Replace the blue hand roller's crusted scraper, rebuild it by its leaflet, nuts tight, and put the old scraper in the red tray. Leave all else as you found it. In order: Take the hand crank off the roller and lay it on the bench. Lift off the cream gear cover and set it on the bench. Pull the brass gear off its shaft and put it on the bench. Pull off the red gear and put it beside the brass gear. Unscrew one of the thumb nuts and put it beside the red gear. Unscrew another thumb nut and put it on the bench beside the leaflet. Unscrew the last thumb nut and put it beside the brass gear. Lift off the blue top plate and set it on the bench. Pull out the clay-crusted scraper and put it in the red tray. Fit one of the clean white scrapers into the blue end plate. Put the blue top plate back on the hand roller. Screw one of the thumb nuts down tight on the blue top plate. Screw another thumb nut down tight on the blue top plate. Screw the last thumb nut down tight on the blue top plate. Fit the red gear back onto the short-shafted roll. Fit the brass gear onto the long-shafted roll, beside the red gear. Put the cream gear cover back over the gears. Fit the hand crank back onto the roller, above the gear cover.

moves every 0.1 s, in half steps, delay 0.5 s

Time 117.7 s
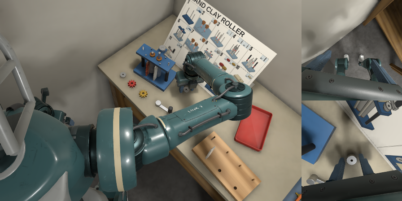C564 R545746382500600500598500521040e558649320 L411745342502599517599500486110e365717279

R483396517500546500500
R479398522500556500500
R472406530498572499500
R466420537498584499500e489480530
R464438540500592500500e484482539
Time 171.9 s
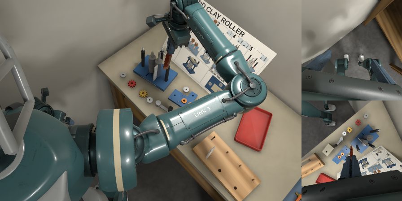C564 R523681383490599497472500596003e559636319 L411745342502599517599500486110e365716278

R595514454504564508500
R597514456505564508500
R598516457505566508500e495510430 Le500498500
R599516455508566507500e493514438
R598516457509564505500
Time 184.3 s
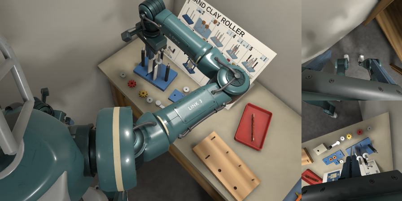C564 R502690386500600499435500576003e552643330 L411745341502599517599500486110e365716278

R511530517500498500500
R510526514
R507516509
R503506503
hold
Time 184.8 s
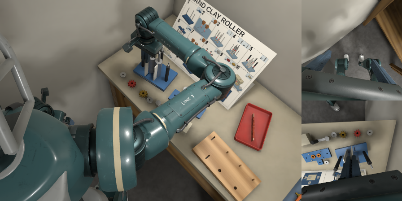C564 R500709394500600499420500559003e547651335 L411745342502599517599500486110e365716278

hold
R499502504
R495504507
R494506511
R495506509500502500500
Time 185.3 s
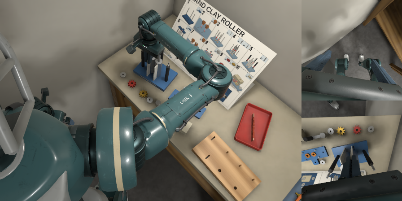C564 R502714397500600499419500559003e546652336 L411745342502599517599500486110e365716278

R498504506
hold
hold
hold
R500502500
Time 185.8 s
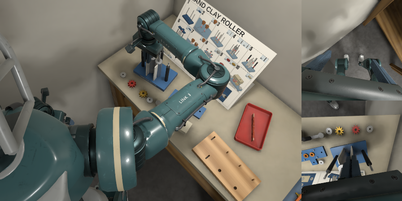C564 R501715398500600499420500559003e545652337 L411745342502599517599500486110e365716278

R499506502
R499510502
R499512502
R500512500
R500512500
R500512500
R500512500
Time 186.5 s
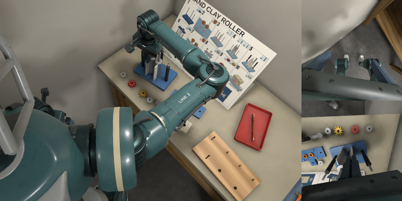C564 R501716399500600499420500560003e544653338 L411745342502599517599500486110e365716278

R500510500
hold
hold
R500502500500500500515
hold
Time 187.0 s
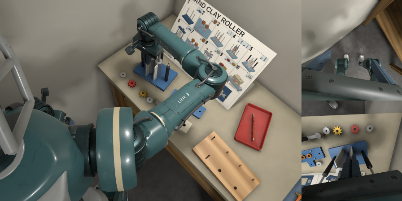C564 R501719399500600499420500560003e544654338 L411745342502599517599500486110e365716278

hold
hold
R500486500
R500462500
R503434499
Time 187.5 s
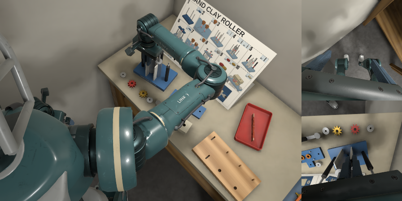C564 R501720399500600499420500560016e544654338 L411745342502599517599500486110e365716278

R503412497500502500500
R512412491500512500500
R526434482500526500500
R545458469500542500540
R564472459500558500540
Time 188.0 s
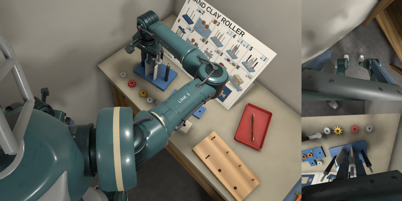C564 R501715399500600499420500560018e544653338 L411745342502599517599500486110e365716278

R572486454500568500540
R571504451500570500540
R568528452500568500540
R568554452500568500540
R563574455498564499540
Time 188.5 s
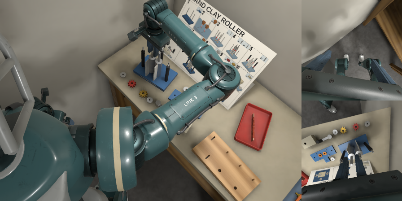C564 R508698394500600500435500576024e549647333 L411745342502599517599500486110e365716278

R558582457498560499540
R555586460500556500533
R554588462500554500500
R553588464500552500500
R549584464500550500500
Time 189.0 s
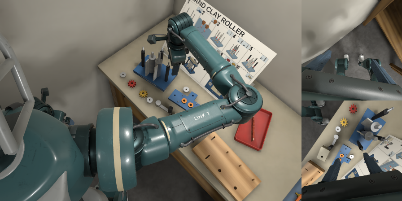C564 R528706381500600500498500600073e561645313 L411745341502599517599500486110e365716278

R543570469500544500500
R532554475500532500500
R519532488500518500500
R508514495501508498500
hold
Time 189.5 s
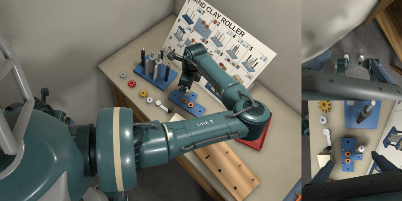C564 R541727372500600500541501591106e563646306 L411745342502599517599500486110e365716278

hold
hold
R499518502
R497540501
R497550501e493514519
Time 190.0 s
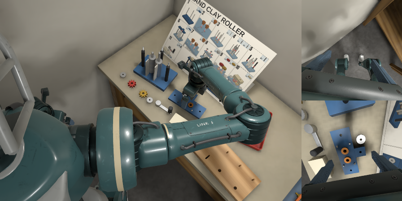C564 R547737368500600500559500580106e564646303 L411745342502599517599500486110e365716278

R500542500e494512517
R499524502e496506511
hold
hold
hold
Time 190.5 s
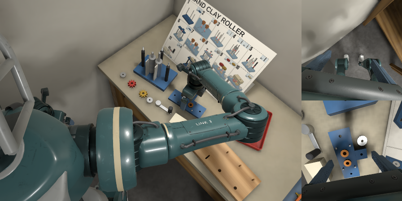C564 R547743368500600500559500580106e563649306 L411745342502599517599500486110e365716278

R500500500500500500492
hold
R500500500500500500492
R500500500500500500492
R500500500500500500492
R500500500500500500492
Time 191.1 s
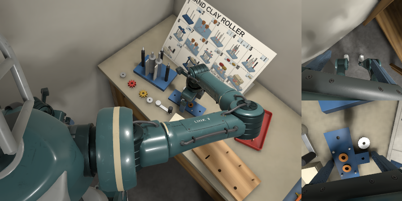C564 R547747368500600500559500581106e562650307 L411745342502599517599500486110e365716278

hold
hold
hold
hold
R500474500
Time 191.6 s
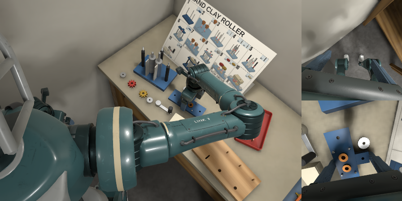C564 R547747368500600500559500581090e562650307 L411745342502599517599500486110e365716278

R499446502
R495414509
R487396512
R485388518
R482390521
R479392522
R475394527
R465404538
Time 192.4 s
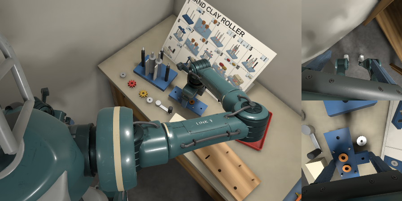C564 R546734369500600500559500581090e564645303 L411745342502599517599500486110e365716278

R454418551
R443442564e477506575
R432464576
R426480582
R424490581
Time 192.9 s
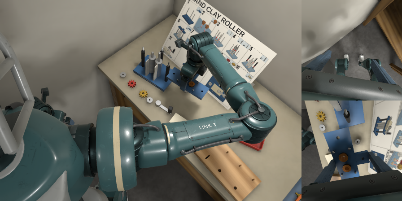C564 R541706375500600500559500580090e563642305 L411745342502599517599500486110e365716278

R431500575
R441508564
R461520543
R479526524
R493520508
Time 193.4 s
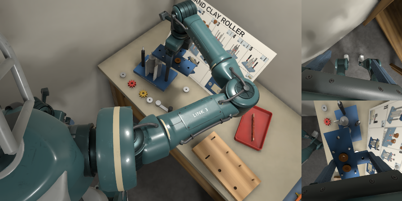C564 R523695393500600499559501580090e554645327 L411745342502599517599500486110e365716278

hold
hold
hold
R500498500
hold
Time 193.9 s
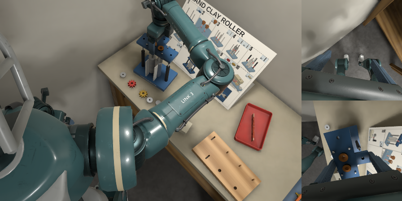C564 R512699405500600499559500580090e546648337 L411745342502599517599500486110e365716278

R500502500500498500500
R500504500
R500506500
R498506499
R498508499
R500506500
R500504500
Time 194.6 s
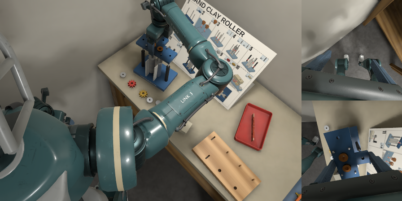C564 R512700405500600500559500581090e545648338 L411745342502599517599500486110e365716278

hold
hold
hold
hold
R501504498
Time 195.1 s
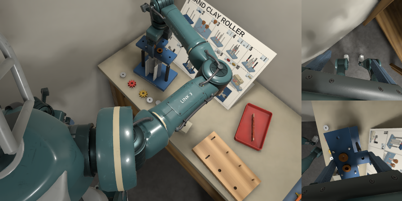C564 R512702405500600500559500581090e545649338 L411745342502599517599500486110e365716278

R501508498500502500500
R501510498
R500508500
R498508499
R498508499
R500508500
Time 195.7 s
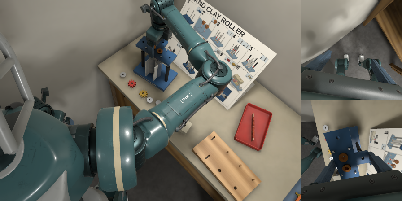C564 R512704405500600500559500581090e545649338 L411745342502599517599500486110e365716278

R500508500
R500508500
R500508500
R500508500
R500510500
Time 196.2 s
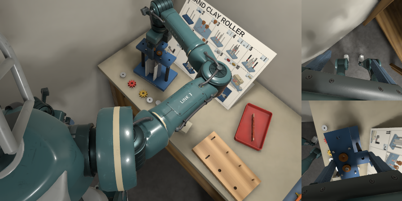C564 R512707405500600500559500580090e545650337 L411745342502599517599500486110e365716278

R500510500
R500508500
R500508500
R500508500
R500508500
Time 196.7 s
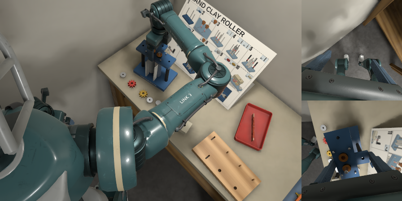C564 R512710405500600500559500581090e545651337 L411745342502599517599500486110e365716278

R500508500
R500508500
R500510500
R500508500
R500506500
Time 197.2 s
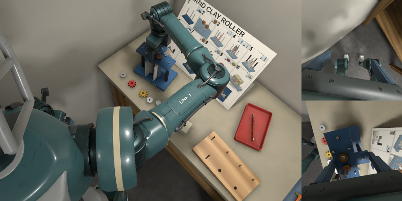C564 R512712405500600500559500581090e545652337 L411745342502599517599500486110e365716278

hold
hold
R500498500
hold
hold
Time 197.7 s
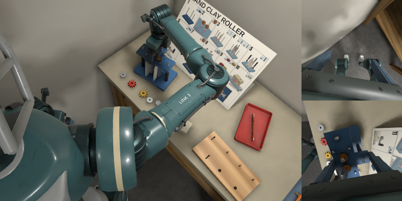C564 R512715405500600500559500581090e544653337 L411745342502599517599500486110e365716278

hold
R500500500500500500516
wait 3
R500492500
R500472500
R500448500
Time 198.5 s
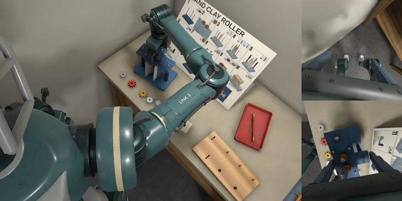C564 R512715405500600500559500581099e544653337 L411745342502599517599500486110e365716278

R499426496
R498422487500504500500
R494440470500508500500
R488468451500514500492
R483490428500520500500
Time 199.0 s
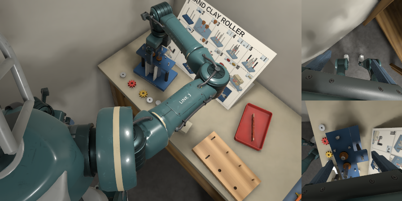C564 R512709405500600500559500581106e545651337 L411745342502599517599500486110e365716278

R479510412500526500500
R478528407500526500492
R478544413497524501500
R479562422497522501492
R483578436497518501500
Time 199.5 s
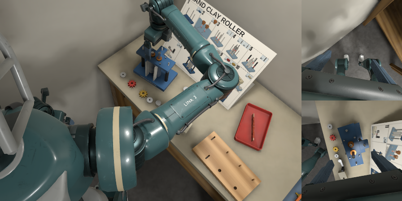C564 R510697398500600500565500576100e549647334 L411745342502599517599500486110e365716278

R489590454499512502492
R496598471500508500500
R499600480500508500492
R498590487
R500568489500504500492e494514506
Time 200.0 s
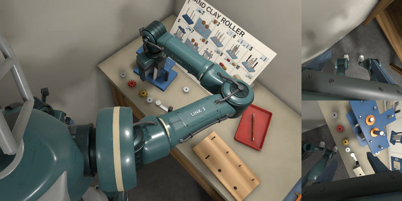C564 R505707376500600500580500560082e557648321 L411745342502599517599500486110e365716278

R500544494
R501518498502502501492
hold
R500500500500500500492
hold
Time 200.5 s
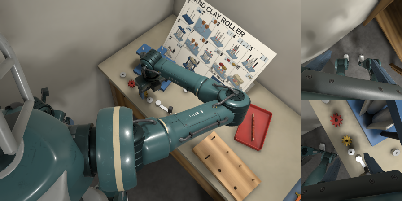C564 R504733368500600499584500554058e556655319 L411745342502599517599500486110e365716278

R500500500500500500497
R500506500
R499526502
R497542501
R498546499
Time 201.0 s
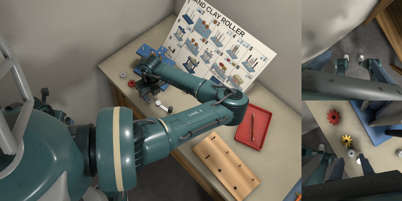C564 R504735368500600500585500553042e556656319 L411745342502599517599500486110e365716278

R500538500
R500522500
hold
hold
R500498500500500500496
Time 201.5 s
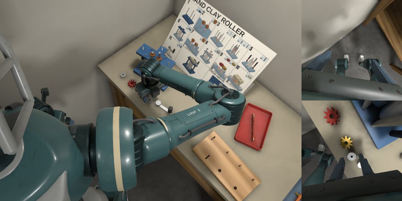C564 R504742368500600500585500553039e555659320 L411745342502599517599500486110e365716278

hold
R500500500500500500496
hold
R500500500500500500496
hold
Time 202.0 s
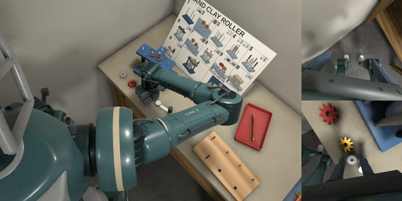C564 R504745368500600500585500553038e554660321 L411745342502599517599500486110e365716278

R500500500500500500496
hold
hold
hold
R501478503500496500496
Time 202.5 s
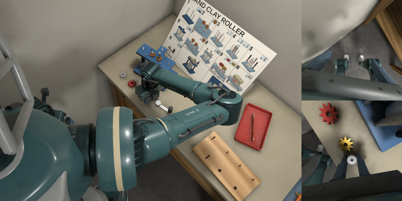C564 R504745368500600500585500553026e554660321 L411745342502599517599500486110e365716278

R502452507500490500500
R506426519500470500500
R509412529500450500500
R512406538498434499500
R514406543498424499500
R515408546500420500500
R515406548500418500500
R515406548500420500500
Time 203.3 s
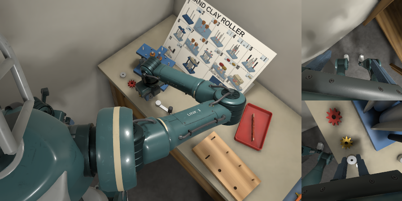C564 R504737370500600500579500561026e556657320 L411745341502599517599500486110e365716278

R515408548498420499500
R516424544498424499500
R512444543500426500500e486480527
R514468539500430500500
R512486538500432500500
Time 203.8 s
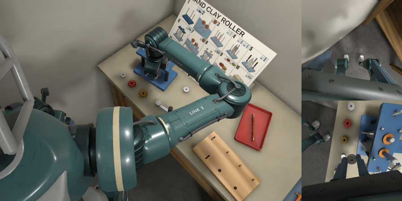C564 R508712381500600500524500597026e556650323 L411745342502599517599500486110e365716278

R514498543500426500500
R516504550500416500500
R516512555500408500500
R517522553502410501500
R515530546503422499500
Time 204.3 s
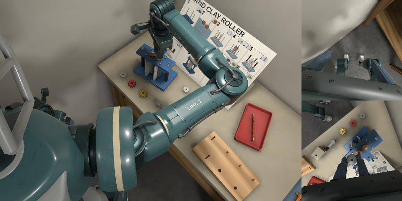C564 R512694394500600499452500588026e551645331 L411745341502599517599500486110e365716278

R513538534503438499500
R507540522500460500500
R502538511500480500500
R501522504
hold
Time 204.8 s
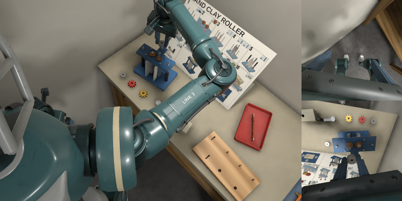C564 R515696406499600499407500538026e546646337 L411745342502599517599500486110e365716278

hold
R501500498500498500500
R499504497
R499506497500500500500
R499508497
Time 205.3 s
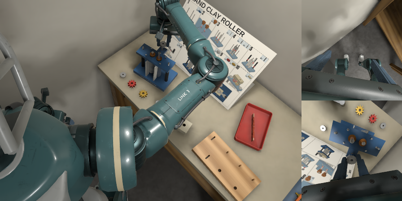C564 R517705411500600500400500506026e543649340 L411745342502599517599500486110e365716278

R500508500
R500510500
R500510500
R500510500
R500510500
